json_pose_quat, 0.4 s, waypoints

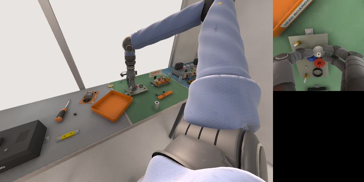R 646 -451 26, 0 -1 -100, 94 -35 0, 25, tips 0 -26 158, 15 22 160, -15 22 160. Base. Head -40 37. Camera 120 -63 488, 61 -51 -60, -65 -76 0
{"arm": {"position": [0.646, -0.451, 0.026], "rotation": [0.002, 0.821, 0.571, -0.002], "gripper": 0.025, "thumb": [0.000, -0.026, 0.158], "index": [0.015, 0.022, 0.160], "middle": [-0.015, 0.022, 0.160]}, "base": [0.000, 0.000, 0.000], "head": [-0.704, 0.644]}

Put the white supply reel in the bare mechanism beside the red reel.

{"arm": {"position": [0.645, -0.452, 0.025], "rotation": [0.000, 0.822, 0.570, -0.005], "gripper": 0.034, "thumb": [0.000, -0.030, 0.158], "index": [0.015, 0.028, 0.160], "middle": [-0.015, 0.027, 0.160]}, "base": [0.000, 0.001, 0.001], "head": [-0.703, 0.644]}
